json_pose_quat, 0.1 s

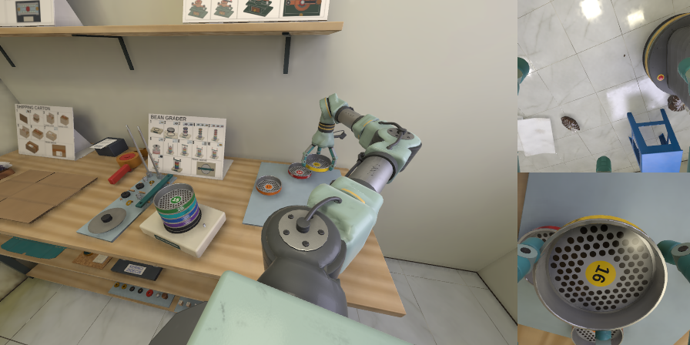R 25 -780 133, 0 -1 -100, -6 100 -1, 113, tips 0 -68 148, 54 30 147, -56 32 147. L 281 517 214, 0 1 -100, 30 -95 -1, 142, tips 0 82 147, 71 -41 147, -71 -41 147. Base. Head -70 37. Camera 51 -83 554, 28 -75 -60, -94 -34 0
{"right": {"position": [0.025, -0.780, 0.133], "rotation": [0.002, 0.030, -1.000, 0.003], "gripper": 0.113, "thumb": [0.000, -0.068, 0.148], "index": [0.054, 0.030, 0.147], "middle": [-0.056, 0.032, 0.147]}, "left": {"position": [0.281, 0.517, 0.214], "rotation": [0.003, -0.988, -0.152, 0.000], "gripper": 0.142, "thumb": [0.000, 0.082, 0.147], "index": [0.071, -0.041, 0.147], "middle": [-0.071, -0.041, 0.147]}, "base": [0.000, 0.000, 0.000], "head": [-1.220, 0.638]}

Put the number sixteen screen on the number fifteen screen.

{"right": {"position": [0.055, -0.747, 0.150], "rotation": [-0.002, 0.026, -1.000, 0.001], "gripper": 0.099, "thumb": [0.000, -0.056, 0.149], "index": [0.038, 0.021, 0.147], "middle": [-0.039, 0.021, 0.148]}, "left": {"position": [0.281, 0.517, 0.215]}, "head": [-1.218, 0.639]}
